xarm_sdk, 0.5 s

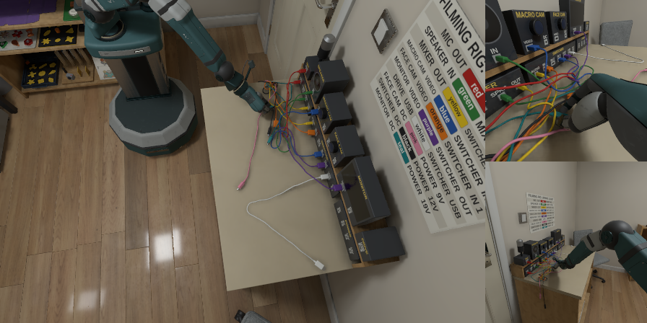R 488 605 31, -11 69 -72, 99 16 0, 0, tips 13 37 125, 16 57 126, 7 45 63. Base. Camera 1091 352 996, -37 10 -92, 17 98 4
arm.set_servo_cartesian([487.6, 605.1, 31.1, 180.0, -44.0, 99.3])
arm.set_gripper_position(0)
arm.move_thumb(12.7, 36.8, 124.6)
arm.move_index(15.8, 57.3, 125.7)
arm.move_middle(6.7, 45.2, 62.7)
base.move(0.0, 0.0, 0.0)

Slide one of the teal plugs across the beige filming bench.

arm.set_servo_cartesian([487.1, 606.6, 32.0, 180.0, -44.0, 99.3])
arm.move_thumb(15.8, 49.3, 120.9)
arm.move_index(17.8, 45.1, 121.6)
arm.move_middle(6.7, 45.3, 62.7)
